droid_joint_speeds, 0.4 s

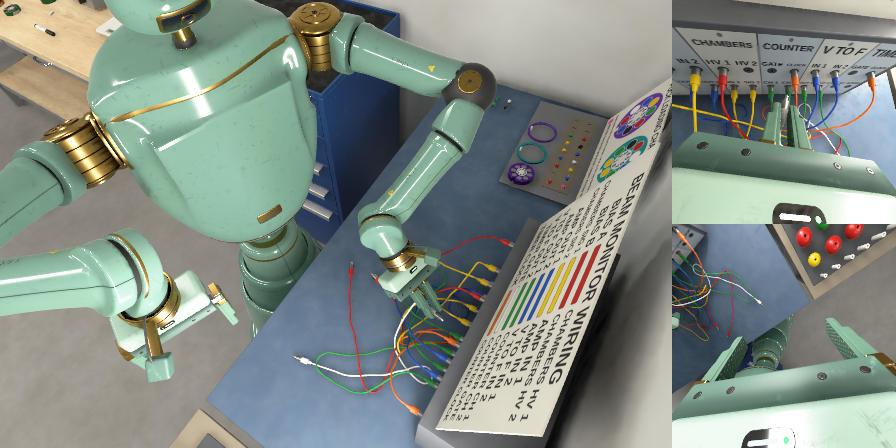R joints 120 48 -100 109 -109 115 -159, 419 -224 405, 0 0 -100, 0 -100 0, 110. L joints 89 31 -121 110 53 -84 -44, 511 160 155, 66 10 -74, 15 -99 0, 10. Torso joints 430. Base. Camera 749 -115 993, -52 23 -82, 55 83 -11

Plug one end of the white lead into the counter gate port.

[0.00, 0.00, 0.00, 0.00, 0.00, 0.00, 0.00, 0.00, -0.13, -0.13, 0.05, -0.41, 0.17, -0.09, 0.20, 1.00, 0.000, 0.000, 0.000, 0.000]
